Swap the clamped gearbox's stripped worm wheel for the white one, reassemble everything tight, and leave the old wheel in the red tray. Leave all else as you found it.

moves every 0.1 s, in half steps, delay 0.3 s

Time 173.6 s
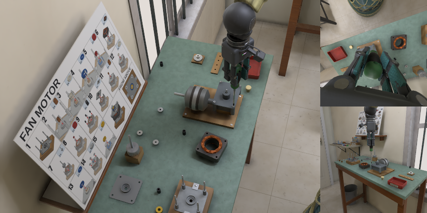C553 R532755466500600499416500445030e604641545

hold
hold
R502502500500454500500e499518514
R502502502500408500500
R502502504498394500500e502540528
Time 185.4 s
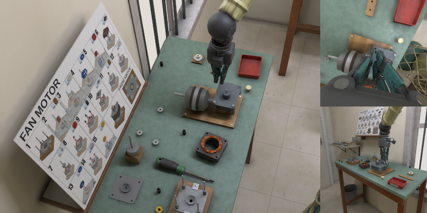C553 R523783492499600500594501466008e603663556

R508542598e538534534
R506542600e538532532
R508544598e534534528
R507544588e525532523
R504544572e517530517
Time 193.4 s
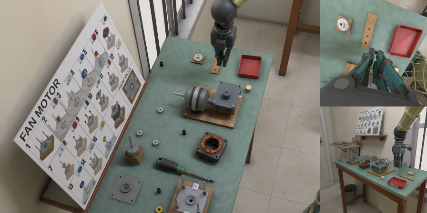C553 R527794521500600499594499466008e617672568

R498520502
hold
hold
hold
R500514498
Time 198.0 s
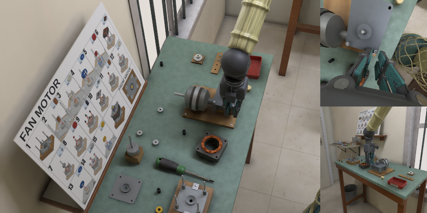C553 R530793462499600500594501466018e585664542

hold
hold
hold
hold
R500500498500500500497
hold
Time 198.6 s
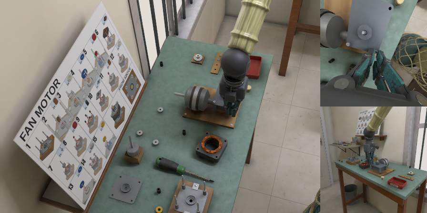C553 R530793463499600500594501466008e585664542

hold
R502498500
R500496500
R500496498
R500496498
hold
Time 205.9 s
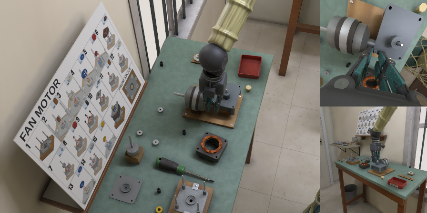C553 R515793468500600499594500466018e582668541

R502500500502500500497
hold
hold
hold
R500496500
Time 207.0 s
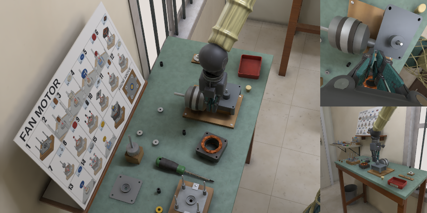C553 R515792468499600500594500466007e582667540

R500488500
R500484500
R502468508e517488511
R503454520e529482522
R505460550e542484534
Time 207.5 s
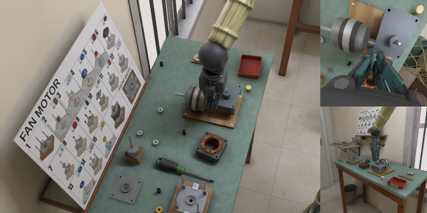C553 R515790468499600500594500466007e583666540

R504474578e553494547
R508490598e557506553
R508500608e559512555
R508514604e553518549
R508526598e547524543
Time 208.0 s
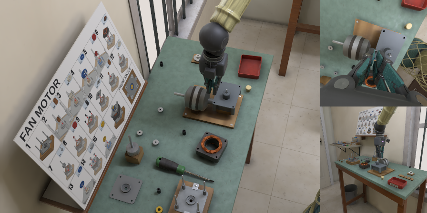C553 R516781481499600500594501466007e592663548

R509548592
R507564588500502500500
R506570578e515544525
R506566566e511544521
R504554540e501532510
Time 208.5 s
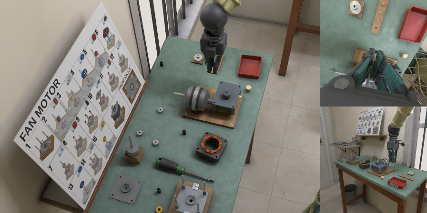C553 R518789508499600499594500466007e606668560

R503540518e494522502
R500520502
R500506498
hold
hold
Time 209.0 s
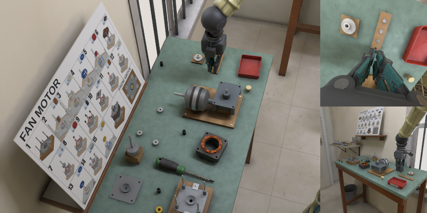C553 R519804521500600499594500465007e608678565

R500512498
R500524498
R500522500
R500514500
R500510498
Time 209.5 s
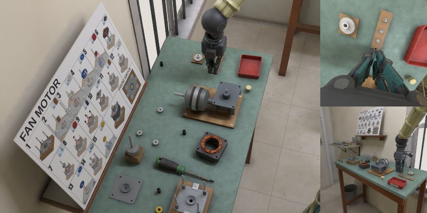C553 R519806521499600499594500465007e607679565

R500508498
R500506498
hold
hold
hold
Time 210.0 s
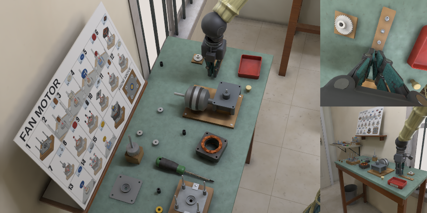C553 R519810521499600499594501465007e606681564

R500498498500500500504
hold
hold
R502500500
hold
hold
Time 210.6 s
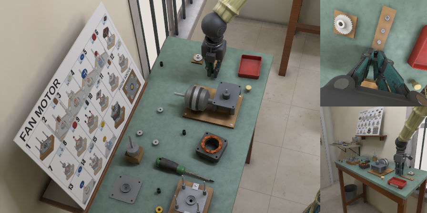C553 R519810521499600499594501465012e605681564

hold
R500488498e504498502
R500472496500500500536e510490503
R501444484e514472501
R504422466e514456497
R510414437e507448490
R515418413e497448480
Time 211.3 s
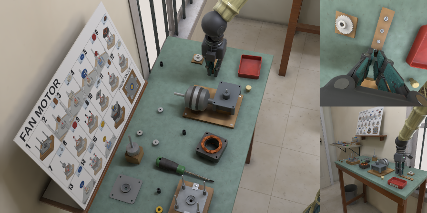C553 R519808520499600499594500465012e607680564

R518430399500498498500e486448473
R520440393e476454467
R520452391e468460462
R518466397e464468460
R515488419e466484466
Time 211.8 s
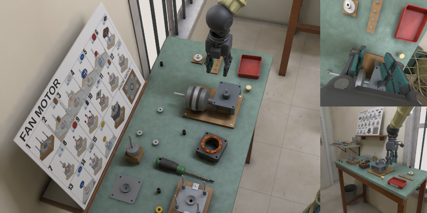C553 R523787502499600499594501466048e607667561

R509512447e471502478
R505538478e473520488
R502554494e476528493
R500548500e482526497
R500530500e490518499
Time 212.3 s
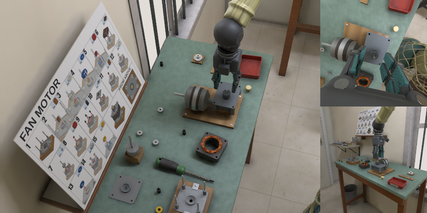C553 R527781479500600500594500466048e599660551

R500514498e496512502
Re498504500
hold
R500498500
R500498500502500500464
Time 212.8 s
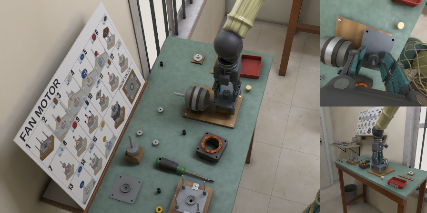C553 R527791478500600499594500466048e594665551

hold
R500500500500500500500
hold
hold
hold
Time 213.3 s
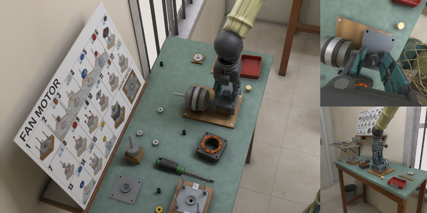C553 R527791478500600500594500466034e594665550

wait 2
R500476498
R500452498e520476507
R500434500e527470509
R500432502e526470507
R488446507
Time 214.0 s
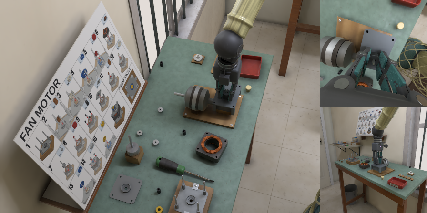C553 R527789478500600500594500466024e595664550

R475466517
R452488535
R433502552e492520504
R421508563e486532505
R418510565e482532501
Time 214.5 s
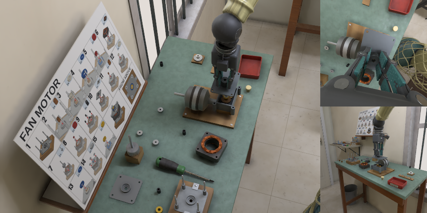C553 R525774480500600500594500466024e600657552

R416510567e476532495
R416510565e473532491
R419516561e471534490
R427524556e467538488
R446542541e469542490
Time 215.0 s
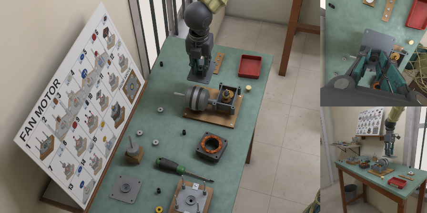C553 R504776497501600499594499466024e596665552

R467562524
R486576509
R496582502
R502582500e482544495
R502574498e484546497
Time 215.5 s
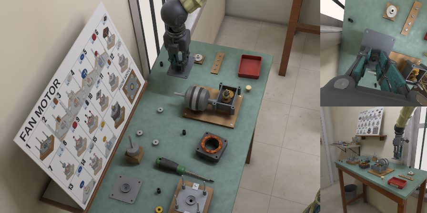C553 R487786510500600499594499466024e588676549

R502556498e488534497
R500534498
R502514498
hold
R500502500
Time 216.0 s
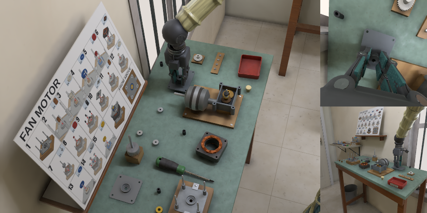C553 R487806510500600499594500466024e583687548

hold
R500502500500500500511
hold
hold
hold
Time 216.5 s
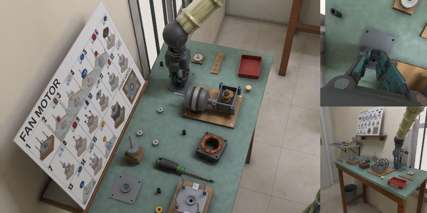C553 R487807510500600499594500466024e582688547

hold
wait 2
R500480500
R502456498500500500497
R512430491e521460511
R523416481e529446512
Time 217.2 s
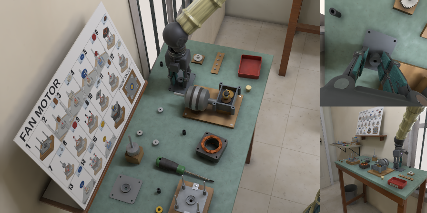C553 R487808510500600499594500466035e582688547

R538412468e535440514
R554418455e539438514
R571442442e537444512
R582466433e531454508
R588480429e526462507
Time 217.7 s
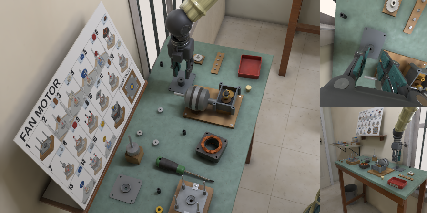C553 R492790506499600499594500466032e589676550

R588484431e522464503
R586488433e518468499
R580492435e512474497
R559502451e504486496
R536520470e494502496
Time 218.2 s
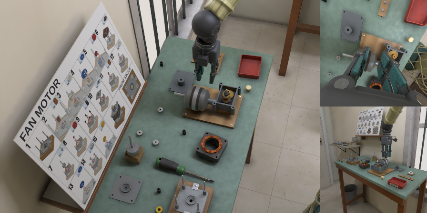C553 R513780489499600500594501466032e597663552

R517550485e482522495
R506570496e472534494
R500562500e476534495
R498540500e486522499
R502520498e492512498
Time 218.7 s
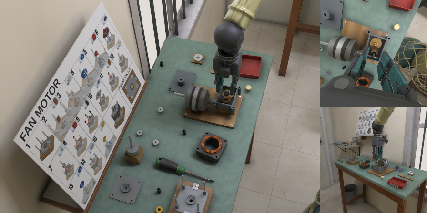C553 R527784478499600500594500466032e597661551

Re498502500
hold
hold
R500500500500500500476
hold
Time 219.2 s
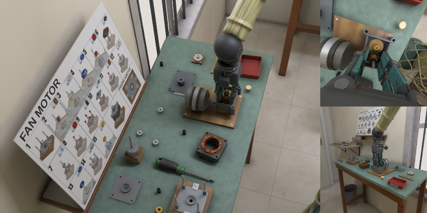C553 R527794478500600499594500466032e593666550

hold
hold
hold
hold
R500478500
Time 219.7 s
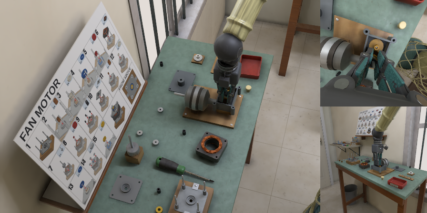C553 R527794478500600499594500466014e593666550

R500454500
R500438498e524470507
R500438500e524474507
R503452512e529478512
R510472527e533488520
R519496553e544502534
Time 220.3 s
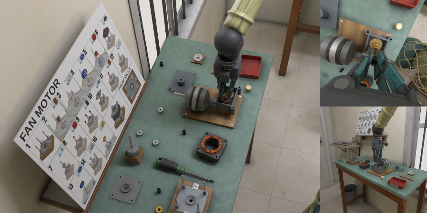C553 R527786478500600499594500466014e596662551

R526518575e553514543
R529538582e551526545
R529552579e542532540
R521566555e520536527
R512572529e495536510
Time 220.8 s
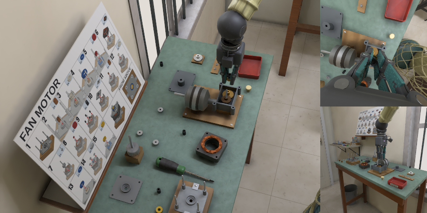C553 R531780489500600499594500466014e607660558

R503572512e478534499
R500570502e474538497
R500564498e474534495
R500556498e478530495
R500540498e484522497
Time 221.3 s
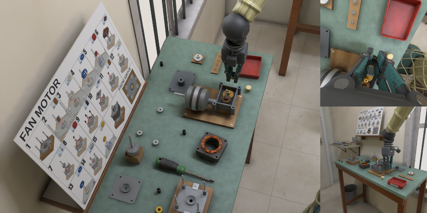C553 R535798502500600499594500466014e610670564

R502526498
R502512500
hold
hold
R500500500500500500512
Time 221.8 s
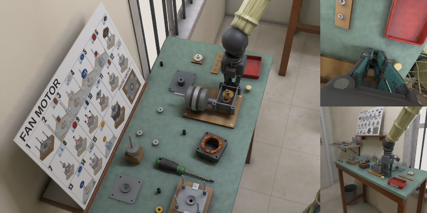C553 R535811502500600499594500466014e605677563

hold
hold
R500500498
hold
hold
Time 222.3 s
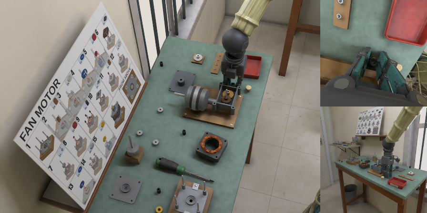C553 R535812502500600499594500466026e605678563

R500474500
R500448500e522470505
R500426498e530462506
R500420496e530458504
R496418492504500500500e520456497
R493426480508500498500e501456484
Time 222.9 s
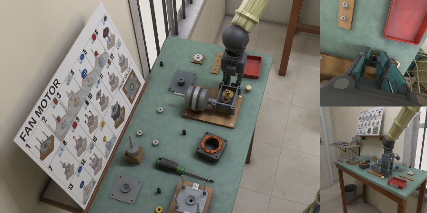C553 R535807502499600499594500466026e607674563

R484436459516500493500
R476444437522500491500
R472454425526500491500e413446409
R476466427526500491500e415460409
R483490447518500493500
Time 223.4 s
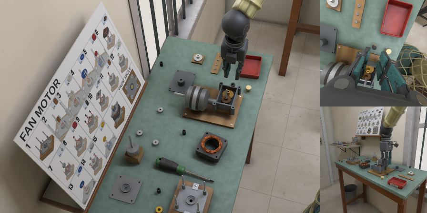C553 R534786498501600505594501466026e608662559

R488516469510500495500
R495550486
R498570496e465538486
R502564500e474540495
R500542500e484528499
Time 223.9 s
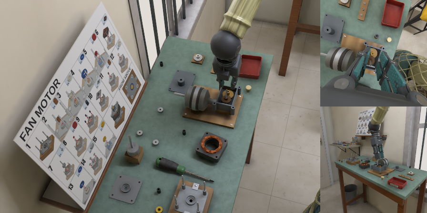C553 R529781482509597523594500465026e589653539

R502520498e492514498
Re498504500
hold
hold
R500500500502500500481
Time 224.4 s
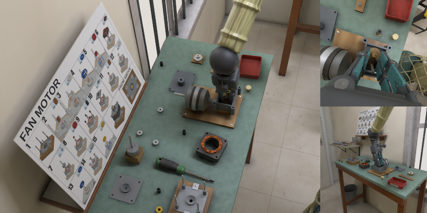C553 R528794482509597523594500466026e582661537

hold
hold
R500498500
hold
hold
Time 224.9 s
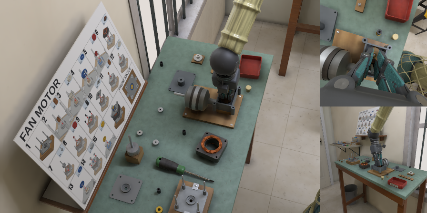C553 R528795481509597524594500466013e582661536

hold
R500482500
R500464500e516482507
R500450498e523476511
R500444498
R500442500
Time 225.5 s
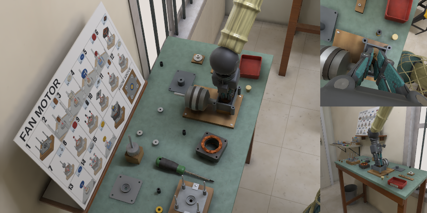C553 R528793482509597524594500466013e583660537

R500446502
R507462510e527482516
R513480523500498500500
R529506546500496500500
R540526568500496500500e545510548
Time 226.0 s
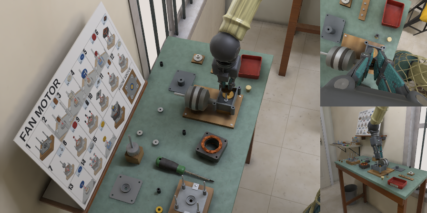C553 R528779482508597524594500466013e589651538

R549540579500496500500e551520557
R553546585500496500500e555524559
R553548585500496500500e555524553
R553548585500494500500e557526551
R551546581502494500500e557526549
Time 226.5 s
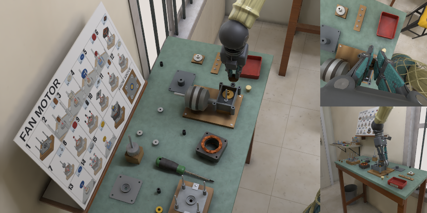C553 R537781496508597524595500469013e600653549

R548544577502496500500e553526543
R535534558e540520532
R522520537500498500500
R511508515
R504502504
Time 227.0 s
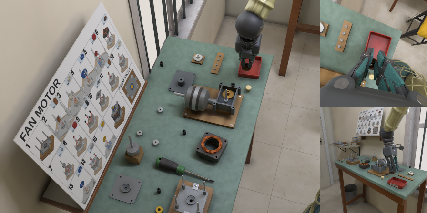C553 R551795519506597524596501473013e616660563

hold
hold
R500524500500498500500
R500546502
R500548502e478532499
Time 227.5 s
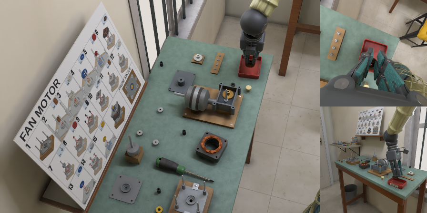C553 R554798524506597525596501474013e620661565

R500536500e486528503
R502518500
R500504500
hold
hold
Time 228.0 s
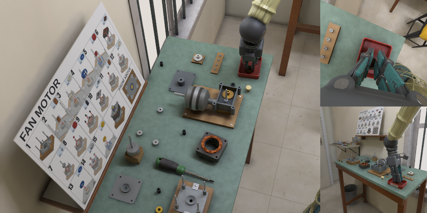C553 R554807524506597525597500474013e615667565

R500500498500500500510
R500500498500500500509
hold
hold
hold
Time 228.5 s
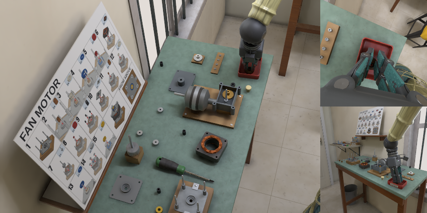C553 R554808525506597525597501474016e615667565

hold
R500470500
R496444500500500500503
R482444505e518472497
R463464514500502498500e502490496
